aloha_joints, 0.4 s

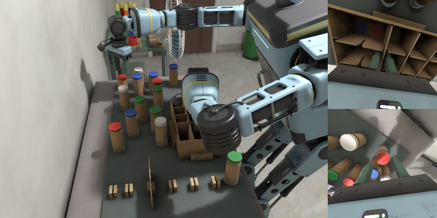R joints 108 16 -84 34 84 -90 -31, 680 -246 161, 1 0 -100, 76 -65 1, 58. L joints 98 28 -94 119 -106 87 -83, 368 73 78, 0 0 -100, 8 -100 0, 16. Torso joints 450. Base. Camera 475 909 752, 1 -81 -58, -100 1 -3
[1.710, 0.483, -1.647, 2.071, -1.843, 1.512, -1.453, 0.15, 1.888, 0.274, -1.469, 0.595, 1.463, -1.567, -0.548, 0.53, 0.450, 0.000, 0.000, 0.000]

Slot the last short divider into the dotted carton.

[1.722, 0.484, -1.635, 2.080, -1.827, 1.523, -1.448, 0.24, 1.889, 0.274, -1.469, 0.596, 1.463, -1.567, -0.548, 0.53, 0.450, 0.000, 0.000, 0.000]
